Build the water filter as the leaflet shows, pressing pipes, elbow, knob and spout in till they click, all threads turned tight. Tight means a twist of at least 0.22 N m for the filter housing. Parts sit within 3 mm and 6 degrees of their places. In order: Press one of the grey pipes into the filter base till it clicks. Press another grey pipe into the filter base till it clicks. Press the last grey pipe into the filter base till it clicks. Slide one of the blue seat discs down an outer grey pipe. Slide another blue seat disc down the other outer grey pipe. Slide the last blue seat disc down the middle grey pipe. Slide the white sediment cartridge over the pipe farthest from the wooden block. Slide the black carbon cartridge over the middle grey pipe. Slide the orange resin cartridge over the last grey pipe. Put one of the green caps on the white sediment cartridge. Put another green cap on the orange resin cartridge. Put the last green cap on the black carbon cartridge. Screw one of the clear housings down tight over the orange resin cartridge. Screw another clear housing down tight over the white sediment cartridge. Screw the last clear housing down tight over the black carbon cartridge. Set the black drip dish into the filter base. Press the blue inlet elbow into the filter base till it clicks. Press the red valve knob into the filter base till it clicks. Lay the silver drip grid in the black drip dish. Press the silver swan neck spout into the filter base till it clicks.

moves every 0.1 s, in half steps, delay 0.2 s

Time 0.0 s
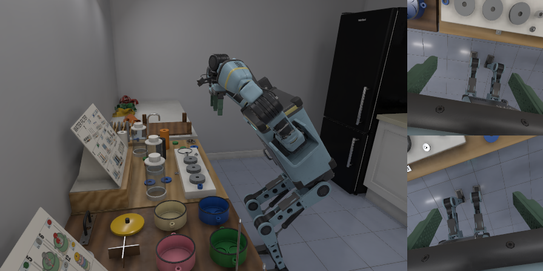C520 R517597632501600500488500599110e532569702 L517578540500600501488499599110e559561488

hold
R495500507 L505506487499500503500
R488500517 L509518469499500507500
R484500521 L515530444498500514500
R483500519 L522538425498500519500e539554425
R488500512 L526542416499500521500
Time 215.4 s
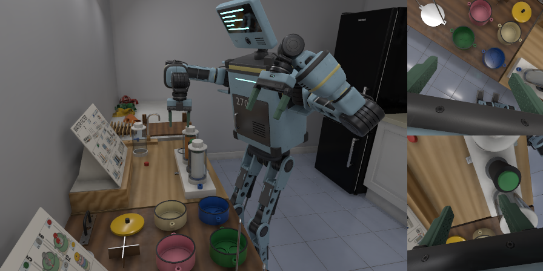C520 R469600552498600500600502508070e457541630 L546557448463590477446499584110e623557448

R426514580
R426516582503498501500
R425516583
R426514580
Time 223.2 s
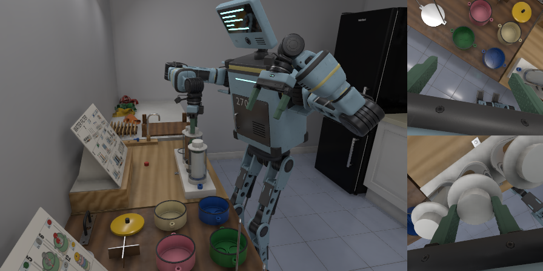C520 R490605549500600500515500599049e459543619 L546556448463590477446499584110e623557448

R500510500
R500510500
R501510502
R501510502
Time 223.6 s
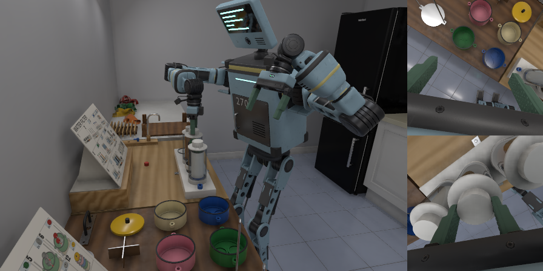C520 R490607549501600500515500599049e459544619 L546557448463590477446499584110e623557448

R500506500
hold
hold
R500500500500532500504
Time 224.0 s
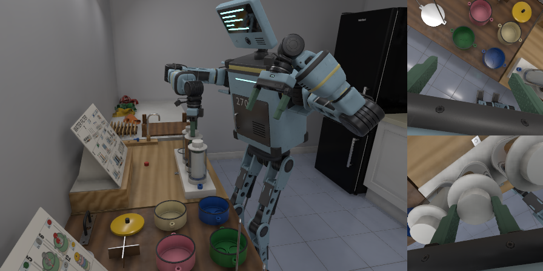C520 R490609549501600499515500599049e458545619 L546557448463590477446499584110e623557448

R500500500500568500500
R500502500500590500500
R500502500500598500500e502492499
R500502500500604500500
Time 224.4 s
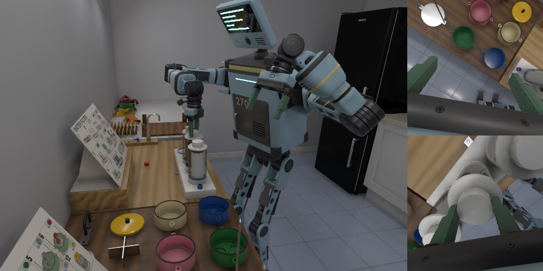C520 R490609549501600499546500589049e458545619 L546557448463590477446499584110e623557448

R500502500500606500500
R501502502500604500500
R501502502500604500500e501492497
R501502502500604500500
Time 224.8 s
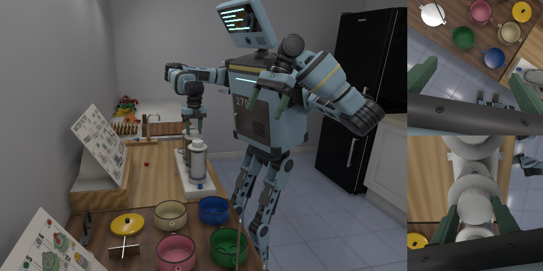C520 R490609549500600500598500521049e459544619 L546557448463590477446499584110e624557448

R501502502500606500500
R501502502500606500500
R501502502500604500500e501492497
R501502502500604500500
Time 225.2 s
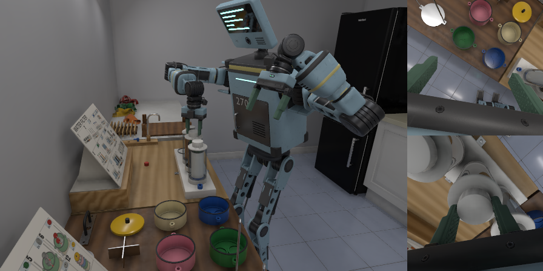C520 R490609549500600501584500445049e459543618 L546557448463590477446499584110e624557448

R501502502500606500500
R501502502500606500500
R501502502501606502500
R501502502501606502500e503490496
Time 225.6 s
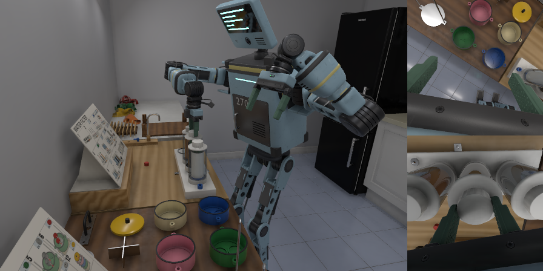C520 R490609549500600501530501405049e459542618 L546557448463590477446499584110e623557448

R501502502501604502500
R501502502500594500500
R503502501500580500500
R503502501500550500500
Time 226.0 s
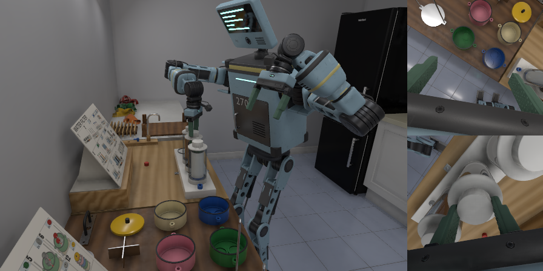C520 R490609549501600502448502414049e459540618 L546557448463590477446499584110e624557448

hold
hold
hold
R500498500500500500500
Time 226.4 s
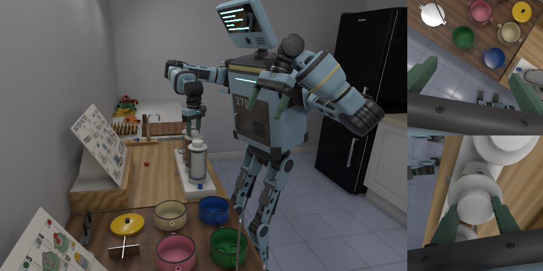C520 R490609549501600502430502428049e459540618 L546557448463590477446499584110e623557448

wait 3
R500502500500466500511
R500502500500430500500
R500502500500410500500
R500500500500400500500
R500500500500394500500
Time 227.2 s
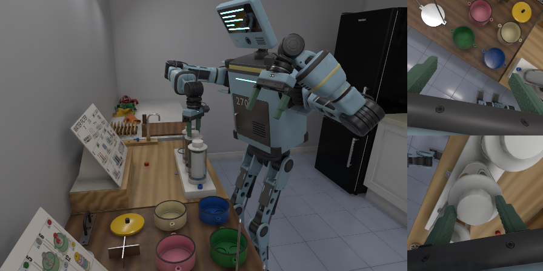C520 R490610549501600502458502409060e459542618 L546556448463590477446499584110e624557448

R500500500500392500500e500500500
R500500500500392500500
R500500500500394500500
R500502500500394500500
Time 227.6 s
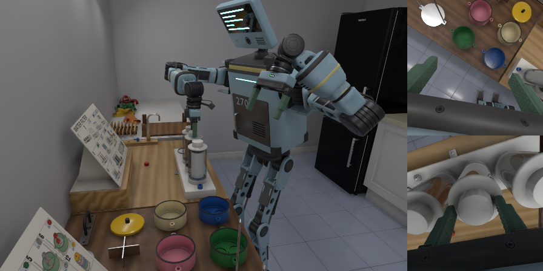C520 R490610550500600501535501406060e459542618 L546557448463590477446499584110e624557448

R500500500500394500500
R500500500500394500500e501500502
R500500500500392500500
R500500500500392500500
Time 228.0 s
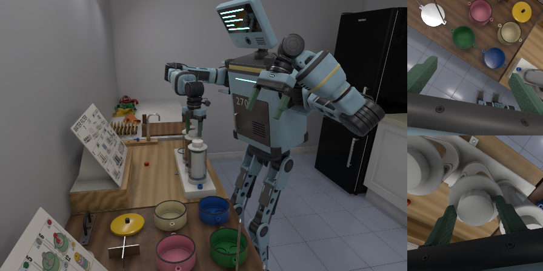C520 R490610549500600500591500459060e459544619 L546557448463590477446499584110e624557448

R502502499500394500500
R500500500500394500500
R500500500500394500500e498500501
R500500500500392500500
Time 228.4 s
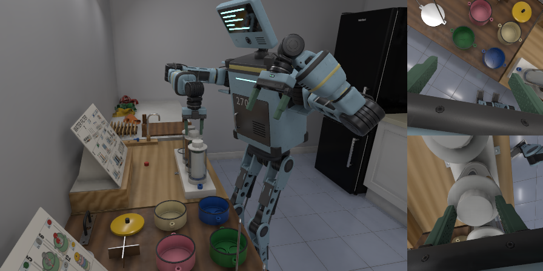C520 R490610549500600500593500537060e459545619 L546557448463590477446499584110e624557448

R500500500502392499500
R500498500500392500500
R500500500500394500500
R500500500500394500500e502500499
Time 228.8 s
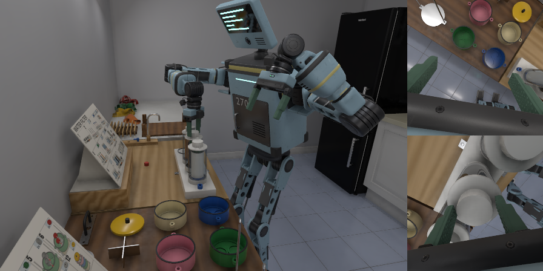C520 R490610549501600500538500593060e458546619 L546556448463590477446499584110e623557448

R502500499502394499500
R500500500500394500500
R500502500500394500500
R500500500500394500500
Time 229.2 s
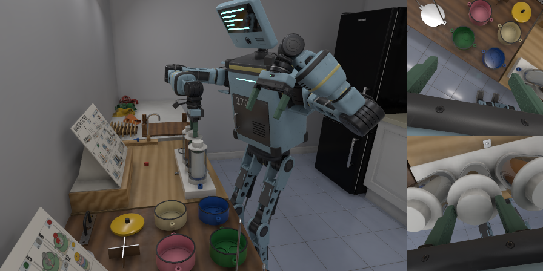C520 R490609549502600500470500595060e459546619 L546556448463590477446499584110e624557448

R500500500500396500500e501498497
R500500500500404500500
R500500500500424500482
R500500500502486499500
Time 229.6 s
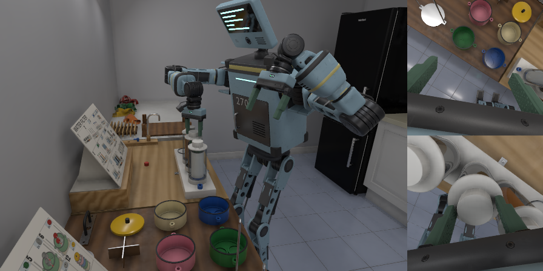C520 R490610549502600501411501546060e458547619 L546557448463590477446499584110e624557448

R500500500500548500500
R500500500500586500500
R500500500500600500500e500494500
R500500500500606500500
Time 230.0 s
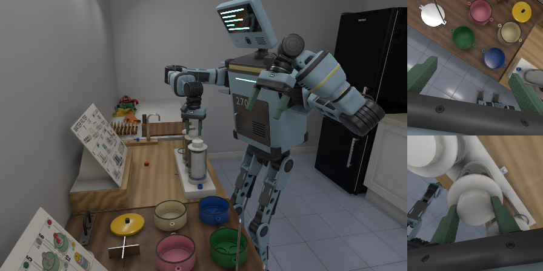C520 R490610549502600501406501533049e459547619 L546557448463590477446499584110e624557448

R500500500500606500504
R500500500500608500500
R500500500500608500500e500492500
R500500500500606500500
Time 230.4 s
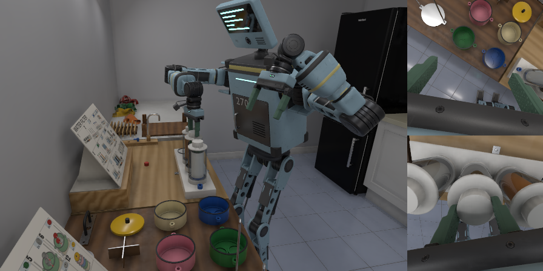C520 R490610549502600500464501593049e458547619 L546557448463590477446499584110e624557448

R500500500500606500500
R500500500500608500500
R500500500500608500500e502492499
R498500501500606500500
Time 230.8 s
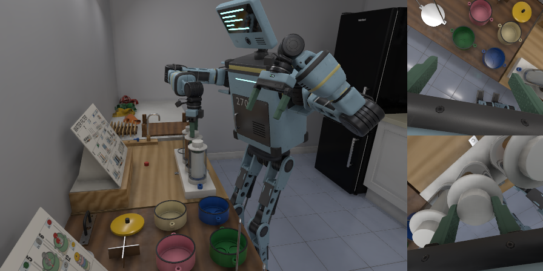C520 R490610549501600500533500595049e458546619 L546557448463590477446499584110e623557448

R498500501500606500500
R498500501500606500500
R499500503500608500500
R501500502500608500500e501490497
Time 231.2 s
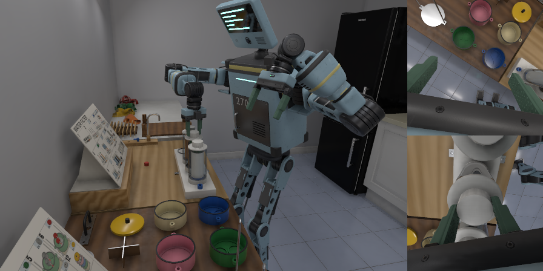C520 R490610549501600500594500533049e459545619 L546557448463590477446499584110e624557448

R501500502501606502500
R501500502501606502500
R501500502501608502500
R501500502501608502500
